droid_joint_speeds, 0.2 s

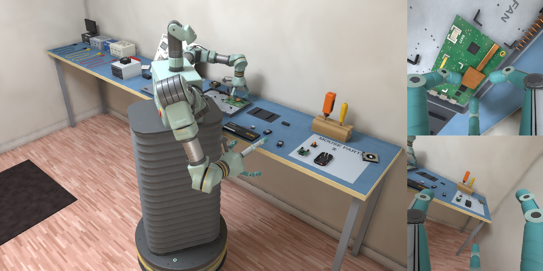R joints 31 136 -108 118 15 96 85, 178 -486 1099, 88 47 -8, 47 -88 -4, 142, tips 0 -82 147, 71 41 147, -71 41 147. L joints 76 61 -84 91 -128 101 94, 493 411 852, -1 0 -100, -10 99 0, 50, tips 0 33 132, 26 -16 132, -29 -19 133. Torso joints 345. Base. Camera -259 -1373 1788, 24 81 -53, 96 -29 -1

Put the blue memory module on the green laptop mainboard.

[0.00, 0.00, 0.00, 0.00, 0.00, 0.00, 0.00, 0.00, 0.000, 0.000, 0.000, 0.000, 0.000, 0.000, 0.000, 0.000, 0.000, 0.20, 0.04, 0.00, 0.06, -0.01, 0.23, -0.09, 0.66, 0.000, -0.006, -0.001, 0.005, 0.000, 0.000, 0.008, 0.010, -0.002, 0.000, 0.000, 0.000, 0.00]
